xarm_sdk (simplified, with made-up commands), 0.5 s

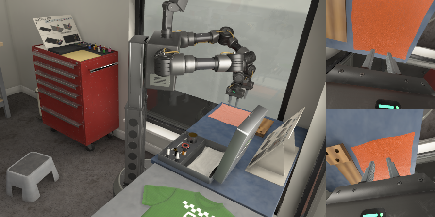R 523 53 126, 2 5 -100, -89 46 0, 34. L 604 205 127, -2 -4 -100, -88 47 0, 34. Base. Camera 184 -1653 916, -6 89 -45, 99 11 7
right.set_servo_cartesian([522.5, 52.5, 126.0, 179.8, 3.0, -117.7])
right.set_gripper_position(263)
left.set_servo_cartesian([604.3, 205.4, 127.2, 179.9, -2.8, -117.8])
left.set_gripper_position(261)
base.move(0.0, 0.0, 0.0)

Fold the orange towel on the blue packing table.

right.set_servo_cartesian([526.6, 58.3, 45.0, 179.8, 2.9, -117.6])
left.set_servo_cartesian([607.4, 209.5, 46.6, 179.9, -2.8, -117.8])
